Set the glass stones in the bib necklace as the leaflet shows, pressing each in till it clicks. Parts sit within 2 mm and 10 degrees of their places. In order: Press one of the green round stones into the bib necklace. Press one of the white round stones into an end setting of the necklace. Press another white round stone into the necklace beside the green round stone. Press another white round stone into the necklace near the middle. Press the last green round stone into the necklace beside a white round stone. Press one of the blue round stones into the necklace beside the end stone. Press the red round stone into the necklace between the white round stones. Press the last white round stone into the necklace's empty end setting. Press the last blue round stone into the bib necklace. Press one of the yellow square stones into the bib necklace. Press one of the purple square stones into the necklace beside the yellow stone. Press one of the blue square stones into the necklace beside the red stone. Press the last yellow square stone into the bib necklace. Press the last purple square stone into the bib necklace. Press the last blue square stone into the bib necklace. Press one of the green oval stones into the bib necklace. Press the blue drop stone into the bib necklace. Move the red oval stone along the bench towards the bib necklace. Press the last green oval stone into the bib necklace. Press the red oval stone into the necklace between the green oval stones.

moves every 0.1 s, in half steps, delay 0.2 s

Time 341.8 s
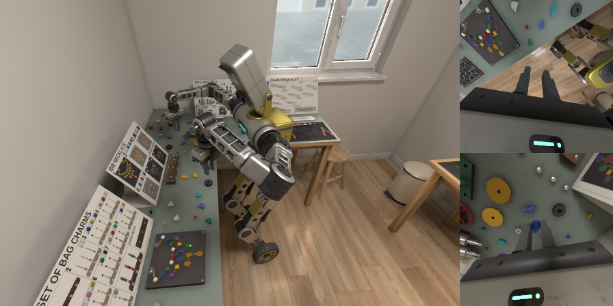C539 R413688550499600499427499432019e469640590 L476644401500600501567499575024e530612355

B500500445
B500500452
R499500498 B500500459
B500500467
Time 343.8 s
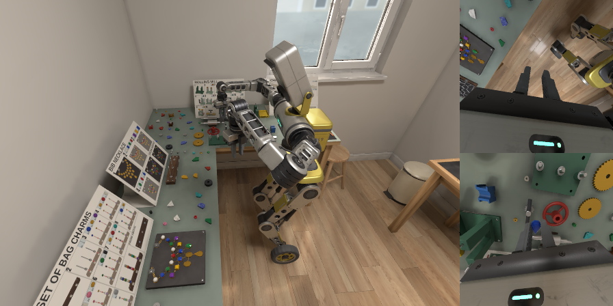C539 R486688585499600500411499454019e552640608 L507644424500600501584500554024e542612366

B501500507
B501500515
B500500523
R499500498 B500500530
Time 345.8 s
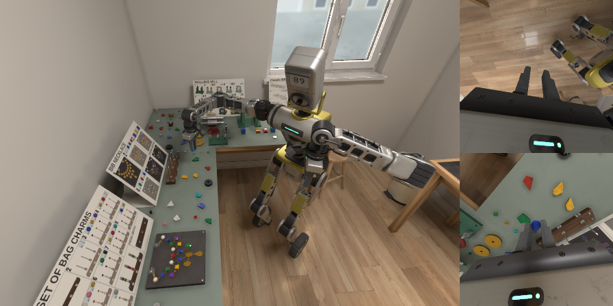C539 R445688486500600500467500406019e481641553 L570644384499600501525500597024e633612365

B500500584
B500500582
B500500579
B500500576
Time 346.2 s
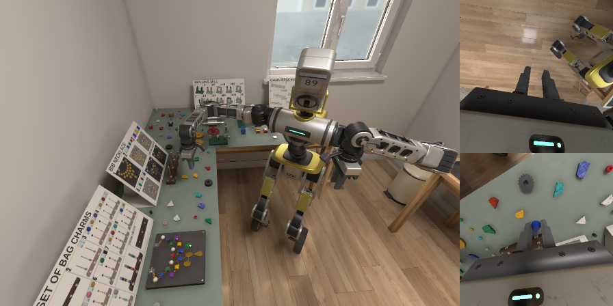C539 R449688450500600500492500400019e466641523 L596644382499600500500500600024e662612379

B500500573
B500500569
B500500563
B500500558
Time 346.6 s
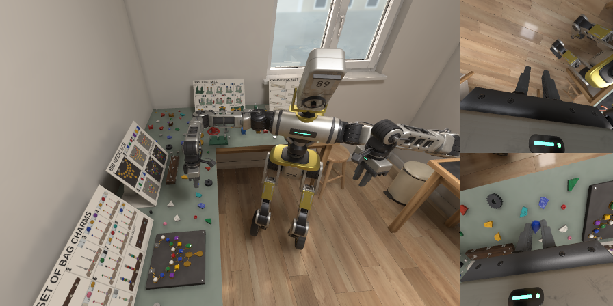C539 R460688419500600500514500401019e460641494 L618644385499600500478500598024e683612398

B500500552
B500500547
R498500501 B500500540
B500500533
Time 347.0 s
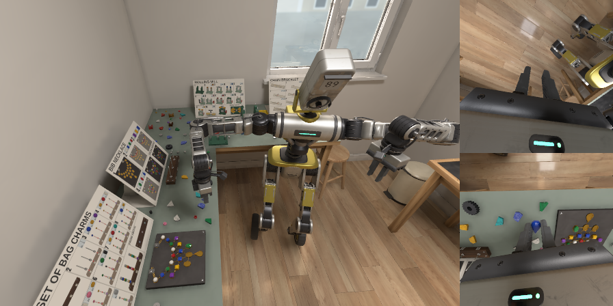C539 R472688398500600500530500405019e460641471 L634644391499600500462500593024e696612415

B500500526
L497500500 B500500519
R500500503 B500500512
hold
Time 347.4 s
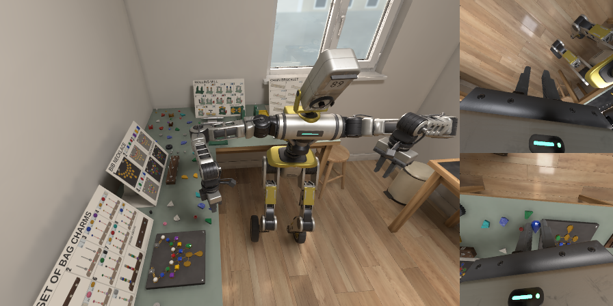C539 R480688387500600500539500408019e462641458 L642644395499600500454500589024e703612426

hold
hold
hold
hold
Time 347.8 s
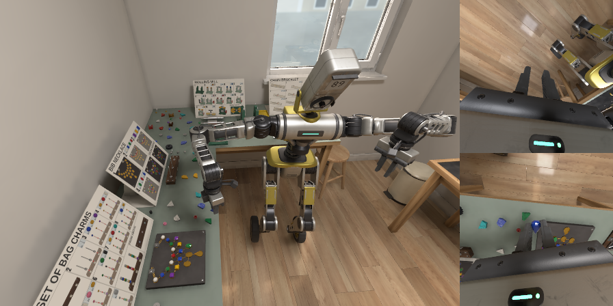C539 R481688386500600500540500408019e462640455 L643644396499600500452500588024e704612428

R493506483
R483512463
R474520440
R465524424500502500500
R462526416
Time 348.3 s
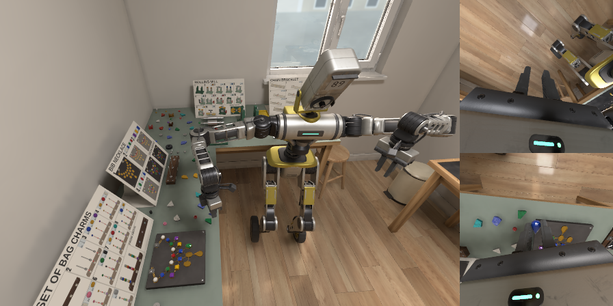C539 R479690381501600500540500408019e463641452 L643644396499600500452500588024e704612428

R462528416
R465534420
R467544426
R474558447
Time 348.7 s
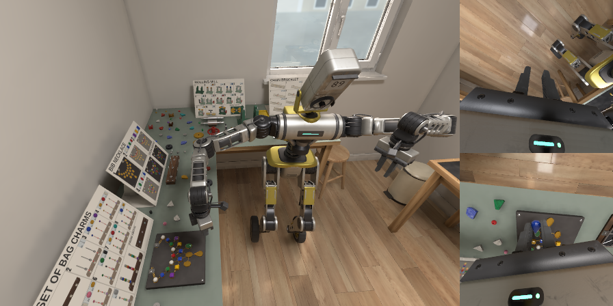C539 R471695364501600500539500408019e469645437 L643644396499600500452500588024e704612428

R484568467
R492560486
R497544495
R499522498
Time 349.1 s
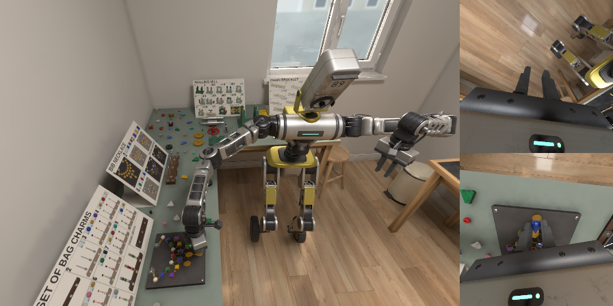C539 R467708354501600500539500408019e477649425 L643644396499600500452500588024e704612428

R500508500
hold
hold
hold
hold
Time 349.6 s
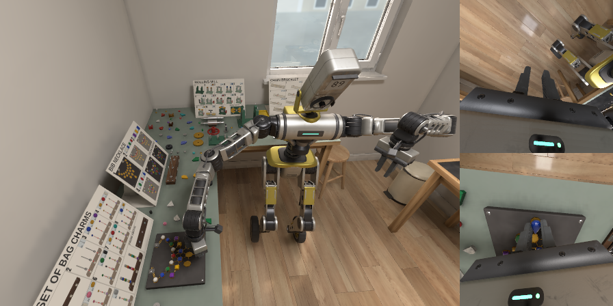C539 R467712353500600500539500408019e478652425 L643644396499600500452500588024e704612428

R498506501501502502500
R496512501
R497514500
R500512500
R501514502
R500518500
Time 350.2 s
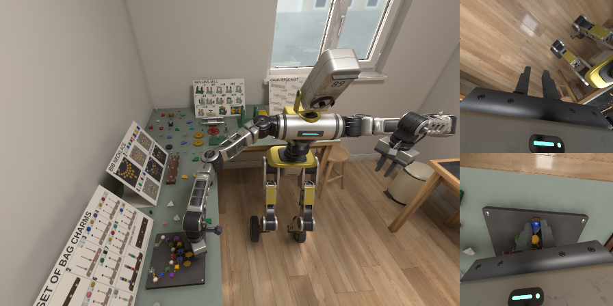C539 R466714354500600500539500408019e479652424 L643645396499600500452500588024e704612428

R500526500
R500536500
R498536501
R498534501
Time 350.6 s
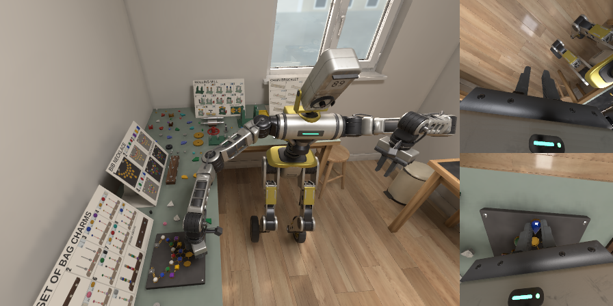C539 R466715354500600500539500408019e479653424 L643644396499600500452500588024e704612428

R498520501
R500506500
R500504500
hold
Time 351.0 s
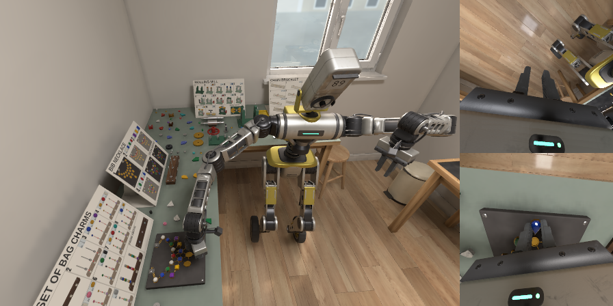C539 R466715354500600500538500408019e479653424 L643645397499600500452500588024e704612428

R500502500
hold
R500502500500500500510
hold
hold
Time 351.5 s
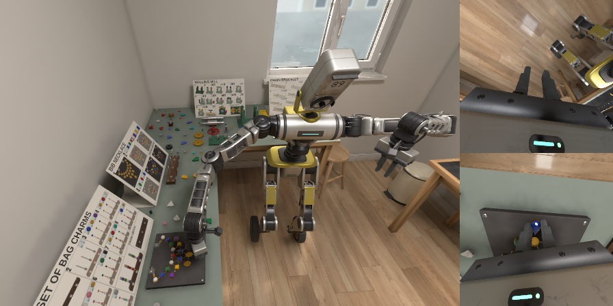C539 R466715354500600500539500408019e479653424 L643644396499600500452500588024e704612428

hold
R500498500
R500482500502504499500
R500462500502512496500
